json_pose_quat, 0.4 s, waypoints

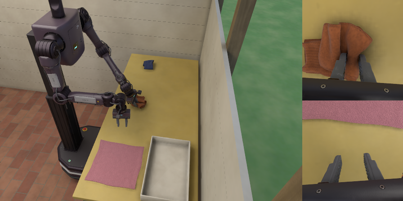R 460 -239 119, 2 -10 -100, -99 -15 -1, 42. L 490 70 28, 32 20 -92, -12 -96 -25, 23. Base. Camera 780 -1223 1280, -10 73 -68, 99 16 3
{"right": {"position": [0.460, -0.239, 0.119], "rotation": [0.030, 0.758, -0.650, 0.039], "gripper": 0.042}, "left": {"position": [0.490, 0.070, 0.028], "rotation": [0.116, -0.978, 0.080, -0.156], "gripper": 0.023}, "base": [0.000, 0.000, 0.000]}

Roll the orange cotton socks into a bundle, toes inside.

{"right": {"position": [0.461, -0.238, 0.119]}, "left": {"position": [0.491, 0.074, 0.028], "rotation": [0.115, -0.978, 0.080, -0.155], "gripper": 0.005}}
